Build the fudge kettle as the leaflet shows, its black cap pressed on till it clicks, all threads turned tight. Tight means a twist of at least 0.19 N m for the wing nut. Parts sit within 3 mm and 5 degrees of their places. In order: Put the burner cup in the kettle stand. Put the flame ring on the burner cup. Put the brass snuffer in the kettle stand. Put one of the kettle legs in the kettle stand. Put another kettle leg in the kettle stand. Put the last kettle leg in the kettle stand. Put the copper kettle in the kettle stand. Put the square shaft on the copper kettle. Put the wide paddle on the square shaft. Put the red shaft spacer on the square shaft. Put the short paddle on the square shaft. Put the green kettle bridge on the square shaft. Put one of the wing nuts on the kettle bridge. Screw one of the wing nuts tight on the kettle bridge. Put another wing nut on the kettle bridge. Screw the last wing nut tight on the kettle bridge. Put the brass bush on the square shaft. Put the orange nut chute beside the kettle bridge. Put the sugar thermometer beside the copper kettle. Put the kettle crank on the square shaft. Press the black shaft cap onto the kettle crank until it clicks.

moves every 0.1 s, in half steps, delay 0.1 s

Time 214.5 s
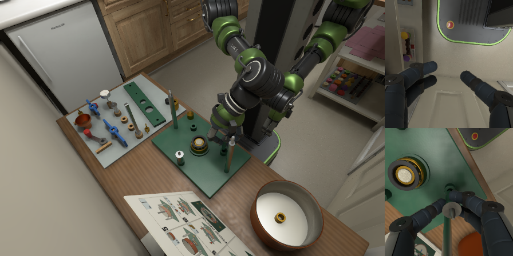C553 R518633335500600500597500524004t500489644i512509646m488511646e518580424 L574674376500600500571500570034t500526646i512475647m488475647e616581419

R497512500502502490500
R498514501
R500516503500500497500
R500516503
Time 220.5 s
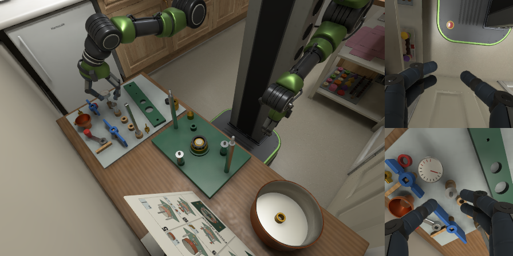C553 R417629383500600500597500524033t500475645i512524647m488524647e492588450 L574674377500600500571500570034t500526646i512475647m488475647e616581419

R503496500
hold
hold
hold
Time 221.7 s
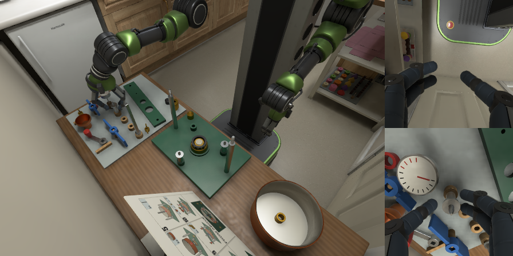C553 R418642383499600500597501523033t500475645i512524647m488524647e493588451 L573674377500600500571500570034t500526646i512475647m488475647e616581419

hold
hold
hold
Rt500505500i500495500m500494500
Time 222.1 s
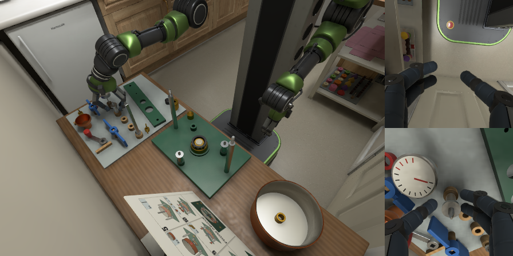C553 R418643383499600500597501523033t500475645i512524647m488524647e493588451 L573674377500600500571500570034t500526646i512475647m488475647e616581419

hold
Ri500495500m500494500
Rt500505500i500495500m500494500
Ri500495500m500494500
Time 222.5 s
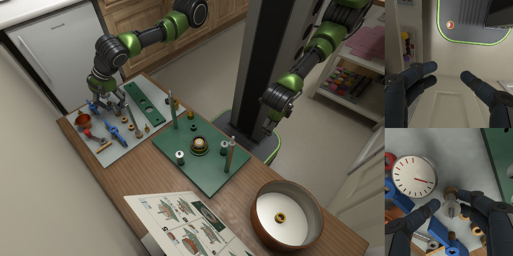C553 R418643383499600500597501523023t500479645i512520647m488519647e493588451 L573674377500600500571500570034t500526646i512475647m488475647e616581419

Rt500504500i500495500m500494500
Rt500505500i500494499m500494499
Ri500495499
Rt500505500i500495500
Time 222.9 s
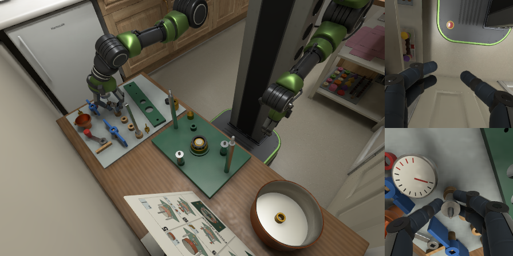C553 R418643383499600500597501523011t500485645i512514646m488512647e493588451 L573674377500600500571500570034t500526646i512475647m488475647e616581419

Rt500502499i500499499m500498499
Rt500507497i500495498m500494498
Rt500511494i500491496m500489496
R501486502t500513494i500490496m500489495
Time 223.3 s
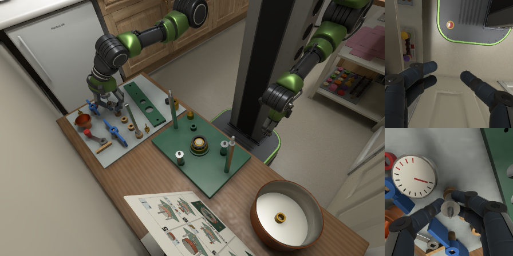C553 R418643383499600500597501523007t500487645i512512646m488510646e493588451 L573674377500600500571500570034t500526646i512475647m488475647e616581419

R501466502i500489496
R514442501m500491496
R535424502m500492497
R566418504
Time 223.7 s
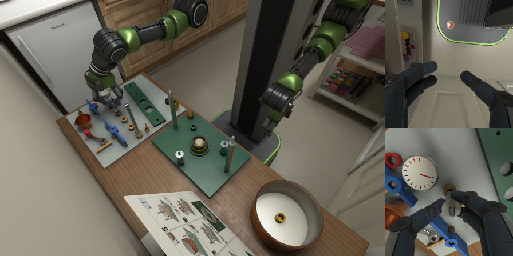C553 R419637383499600500597501523004t500489644i512511646m488508645e494588451 L573674377500600500571500570034t500526646i512475647m488475647e616581419

R590420505
R609424505
R616426504500498500500
R619426501
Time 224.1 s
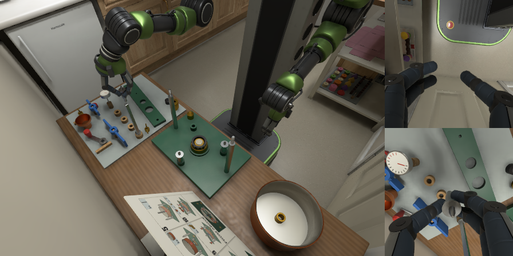C553 R434623383499600499597501524004t500489644i512511646m488508646e499590455 L574674377500600500571500570034t500526646i512475647m488475647e616581419

R619428499502496499500
R618430494502494499500
R620432487500492497500
R621436479500492497500
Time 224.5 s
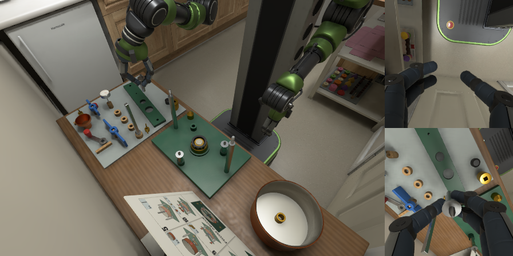C553 R454611382498600500596502526004t500489644i512511646m488508646e504591459 L574674377500600500571500570034t500526646i512475647m488475647e616581419

R622440470500492497500
R617448456502492499500t500510496i500488495
R614456440
R608478427
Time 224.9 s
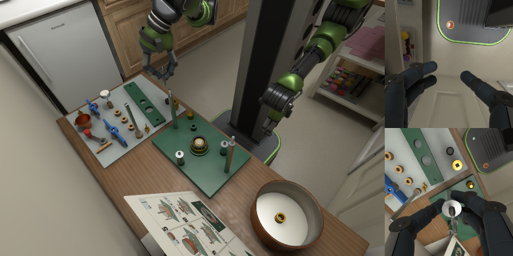C553 R474601377499600500595501531004t500489644i512511646m488508646e506590456 L574674377500600500571500570034t500526646i512475647m488475647e616581419

R600508420
R582548430
R560584450
R535614470
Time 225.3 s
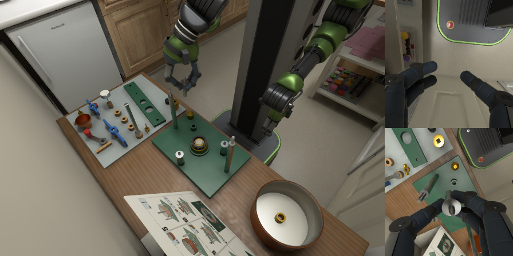C553 R490604364499600501595501531003t500489644i512511646m488507645e508588446 L574674376500600500571500570034t500526646i512475647m488475647e616581419

R517628489
R504628499
R500614503
R500582503
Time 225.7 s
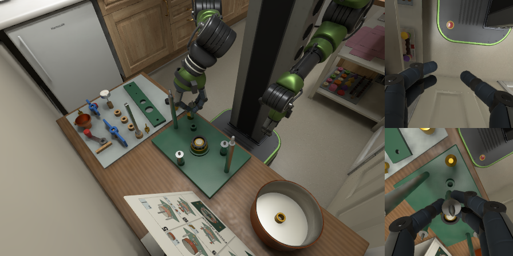C553 R493625361499600501595501531003t500489644i512511646m488507645e509589449 L574674377500600500571500570034t500526646i512475647m488475647e616581419

R500546503
hold
hold
Ri500487494m500494498
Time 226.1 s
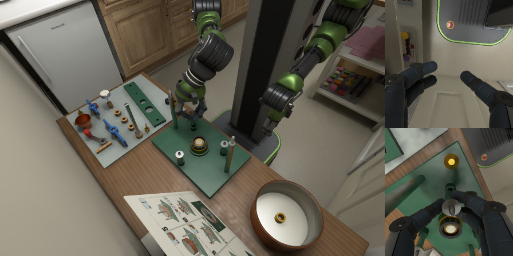C553 R493633361499600500595501531003t500489644i512511646m488507645e509590452 L574674376500600500571500570034t500526646i512475647m488475647e616581419

hold
hold
R500500500506500495500
R500504497514500491500
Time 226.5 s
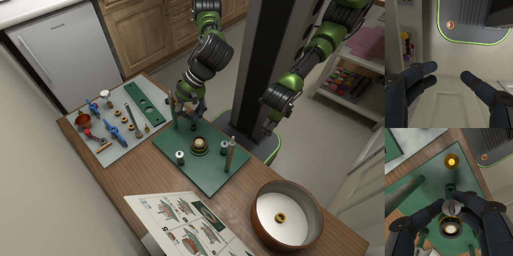C553 R493633361499600500595501531003t500489644i512511646m488506645e509590452 L574674376500600500571500570034t500526646i512475647m488475647e616581419

R499508496514500491500
R499512498
R500516500
R501518502
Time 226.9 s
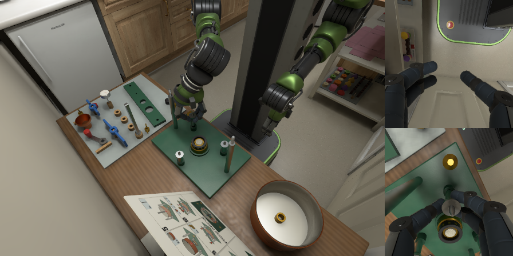C553 R493635360504600507595494531003t500489644i512511646m488506645e509589448 L574674376500600500571500570034t500526646i512475647m488475647e616581419

R500522503
R500524503
R500518503
hold
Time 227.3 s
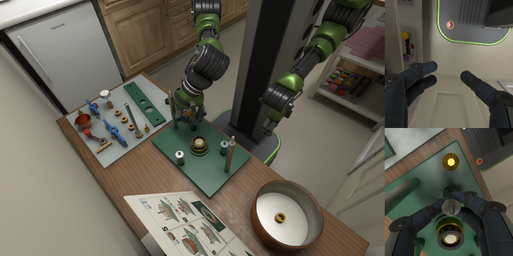C553 R493639360504600507595494531003t500489644i512511646m488506645e509589448 L574674376500600500571500570034t500526646i512475647m488475647e616581419

hold
hold
hold
hold
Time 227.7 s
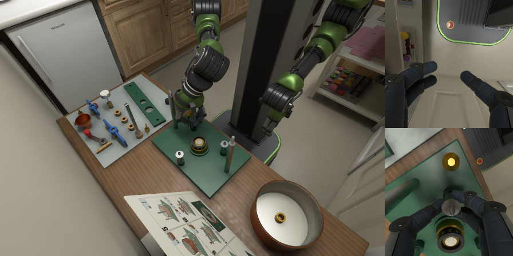C553 R493640360504600507595494531003t500489644i512511646m488506645e509589448 L574674376500600500571500570034t500526646i512475647m488475647e616581419

hold
hold
R500500503
hold
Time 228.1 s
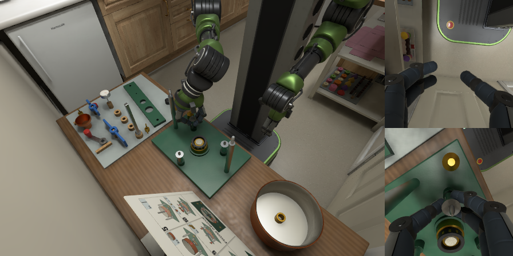C553 R493640360504600507595494531003t500489644i512511646m488506645e509589448 L574674376500600500571500570034t500526646i512475647m488475647e616581419

Ri500486493m500495498
hold
hold
Rt500505498i500493497m500497499 L497486484494504500500
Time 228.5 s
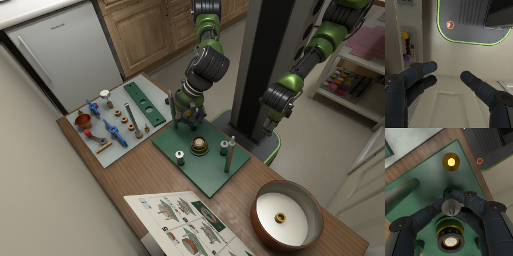C553 R493640360504600507595494531003t500488644i512511646m488506645e509589448 L574674376500600500571500570034t500526646i512475647m488475647e616581419

Rt500501500i500500501m500499500 L493470464486510499500
Rt500499500i500502500m500502500 L486444434473518499500
Rt500497500i500503500m500503500 L480424412466526500500
Rt500496500i500503499m500504500 L469408395461532504500
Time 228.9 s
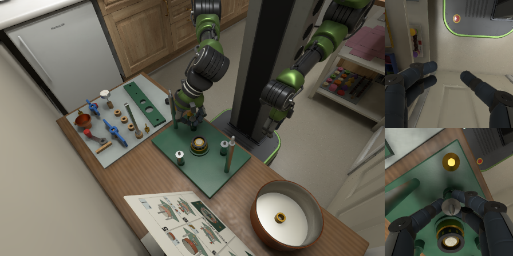C553 R493640360504600507595494531006t500487644i512513647m488507645e509589448 L572668369500600491576506565034t500526646i512475647m488475647e617581419

Rt500491500i500507499m500513500 L461398389460534505500
Rt500490501i500510500m500517501 L452394391461538510500
Rt500493501i500508501m500513501 L448392392464544510500
Rm500506501 L442392394467552510500
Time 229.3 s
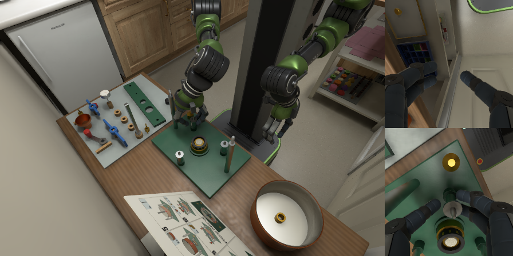C553 R493640360504600507595494531026t500478645i512521646m488520646e509589448 L565651350491595470587522544034t500526646i512475647m488475647e616581418

R500496503 L439394394470560507500
R500484503t500499500 L438400395473570505500
R500468503 L441408396476580499500
R500450500 L452422399481584490500
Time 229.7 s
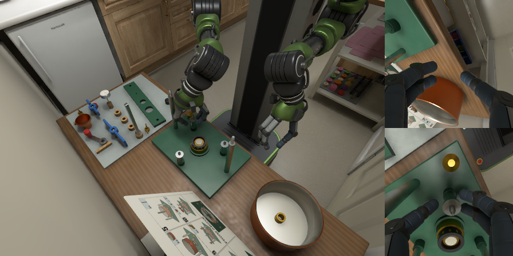C553 R493639361504600507595494531030t500476645i512523647m488524647e509589448 L554633331473588461595531506034t500526646i512475647m488475647e611584415

R500438500 L464438405483584483500
R501430502 L478458412486582475500
R500426503500502500500 L489472415488578471500
R500422503501504502500 L500482416493574467500
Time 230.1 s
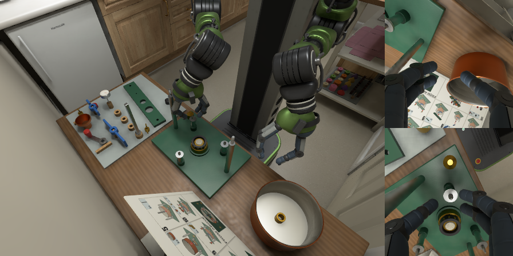C553 R493628360504600506595494531031t500476645i512523647m488524647e509589447 L547624315465588469588520457034t500526646i512475647m488475647e601588410

R497420503500508503500 L510490416495572463500
R494418502497514503500 L519498414498570460500
R490416503493520504500 L522506411501568457500
R484418503488524502500 L525512408507566455500
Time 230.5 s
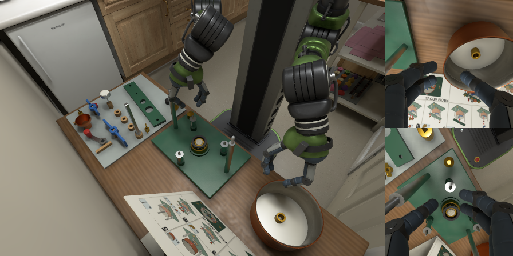C553 R492615360503600505597496526031t500476645i512523647m488524647e509588444 L549623300474595481564503424034t500526646i512475647m488475647e592590400

R479420502482528500500 L524518411512564456500
R473428502475532495500 L519522426516556460500
R469438503469534492500 L510524447520546468500
R466452503463538484500 L502516472514530480500
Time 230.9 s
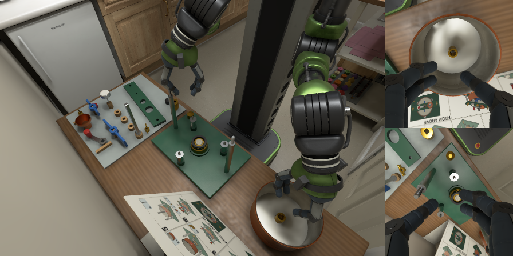C553 R489602360504600493600497510031t500476645i512523647m488524647e508587441 L553626285493600495533497406034t500526646i512475647m488475647e584591384

R465464506458542478500 L501506489
R465474506456550469500
R467482507455556459500
R468488506453562448500
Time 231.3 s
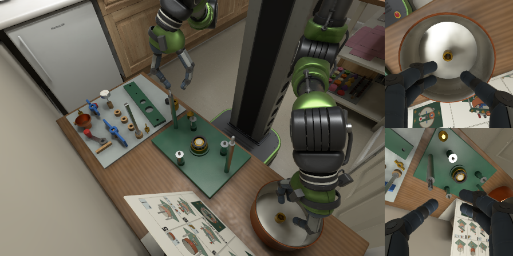C553 R483596360512594467597483486031t500476645i512523647m488524647e506588445 L553628283500600500523500403034t500526646i512475647m488475647e581590378

R468492506454568437500
R470492505456574427500
R471494503460580416500
R474496504467584405500
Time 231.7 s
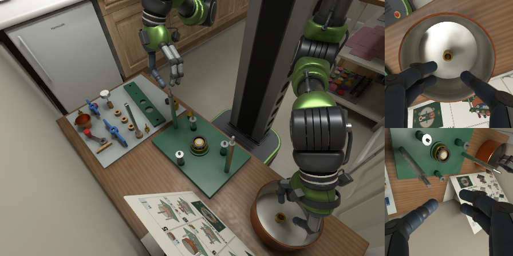C553 R478594359524573436571442460031t500476645i512523647m488524647e504590454 L553628283500600500524500403034t500526646i512475647m488475647e582590378

R476498502475586396500
R476498502484584391500
R474498501492582389500
R473498499501574389500
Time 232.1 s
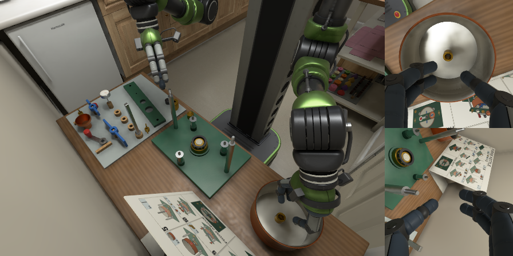C553 R473593359522547415502412452031t500476645i512523647m488523647e504591461 L553628283500600500524500403034t500526646i512475647m488475647e582590378

R472498498508568391500
R472498498513558397500
R470500499515550406500
R470500502518542416500
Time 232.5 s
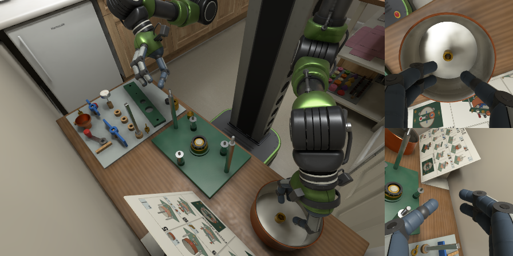C553 R468593358514540409433436462031t500476645i512523647m488523647e503591462 L553628283500600500524500403034t500526646i512475647m488475647e582590378

R470502505519536426500
R471502506516532439500
R471504506513530450500
R473504505509534461500
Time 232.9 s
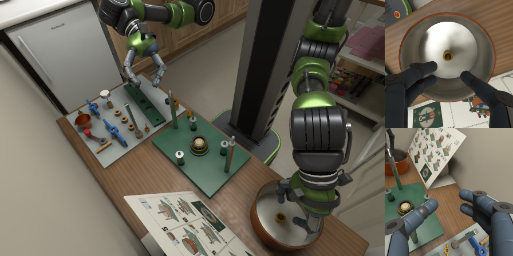C553 R463593358512543411407474475031t500476645i512523647m488523647e501590460 L553628283500600500524500403034t500526646i512475647m488475647e582590378

R473508502503540469500
R473508499498548476500
R473510496490554482500
R473512496484560487500
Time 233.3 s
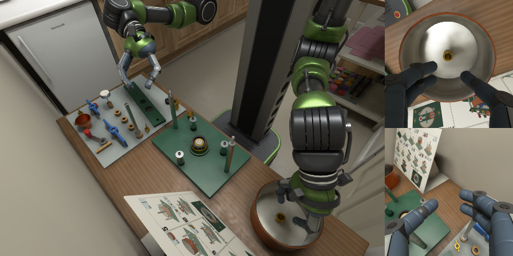C553 R458595358498544410400492498031t500476645i512523647m488523647e503591463 L553628283500600500524500403034t500526646i512475647m488475647e582590378

R475512495481566493500
R476512497477566498500
R475512498477566504500
R473512499475564508500
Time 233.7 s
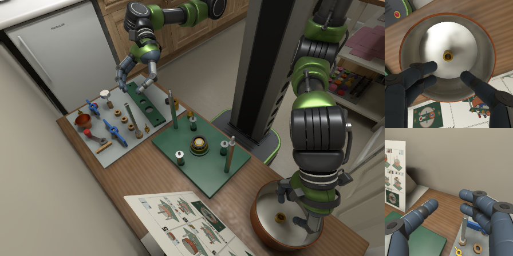C553 R452597357466535413407499536031t500476645i512523647m488523647e513591472 L553628283500600500524500403034t500526646i512475647m488475647e582590378

R474514501478560511500
R477518504481552511500
R480522504485542513500
R485530504491528511500
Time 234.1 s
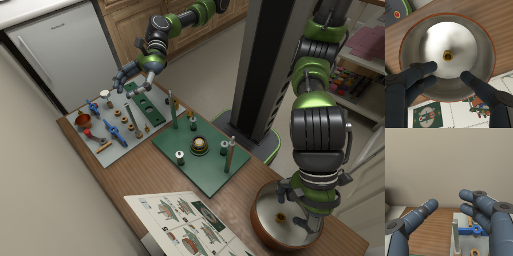C553 R447599357437522426424501565031t500476645i512523647m488523647e518590480 L553628283500600500524500403034t500526646i512475647m488475647e582590378

R493532504495516507500
R498524504497508503500
R501514502
hold
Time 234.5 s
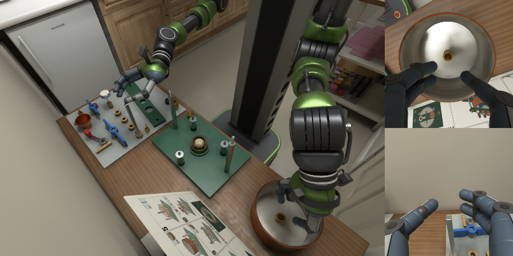C553 R445604357429517432431500572031t500476645i512523647m488523647e517590482 L553628283500600500524500403034t500526646i512475647m488475647e581590378

R501500502
hold
hold
L503528503
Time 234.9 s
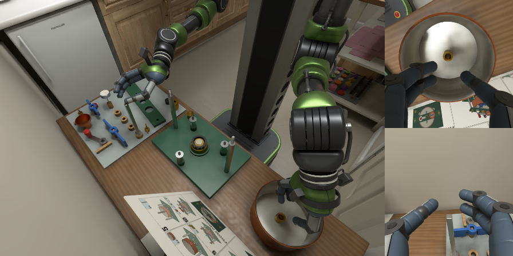C553 R445604357429517432431500572031t500476645i512523647m488523647e517590482 L553628283500600500524500403034t500526646i512475647m488475647e581590378

L504560502500500497500
L505590503
L503598503
L501590504
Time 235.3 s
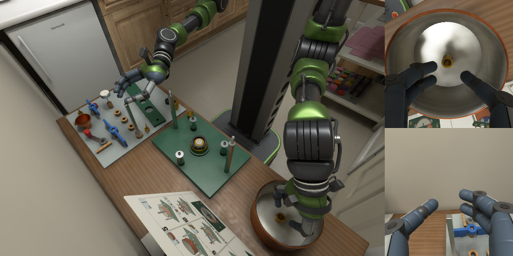C553 R445604357429517432431500572031t500476645i512523647m488523647e517590482 L553638283501600501524500403034t500526646i512475647m488475647e582590379

L500572503
L500544503498500501500
hold
L501504502
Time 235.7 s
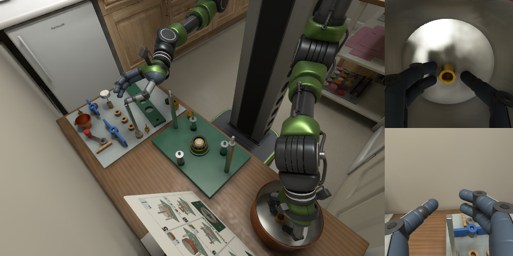C553 R445604357429517432431500572031t500476645i512523647m488523647e517590482 L553650283501600500524500403034t500526646i512475647m488475647e582591380

hold
hold
Lt500492500i500508500m500508500
Lt500496499i500503499m500503499
